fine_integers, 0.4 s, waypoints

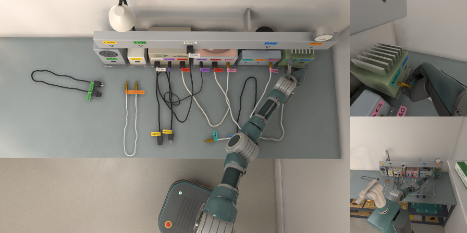R -100 -922 889, 26 -52 -81, -91 -41 -3, 3, tips 20 33 124, 16 57 125, 6 45 62, -10 43 56, -22 42 51. Base. Camera 266 -349 2125, 5 -13 -99, -93 -37 0
-10027,-92226,88942,22802,-14973,7564,281,1966,3322,12388,1589,5734,12530,644,4473,6236,-1038,4298,5563,-2232,4207,5054,0,0,0

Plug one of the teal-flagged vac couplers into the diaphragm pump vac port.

-10061,-92361,89076,22630,-14786,7896,0,2021,4699,11954,1796,4492,12081,637,4459,6308,-1055,4311,5552,-2214,4156,5116,0,2,4
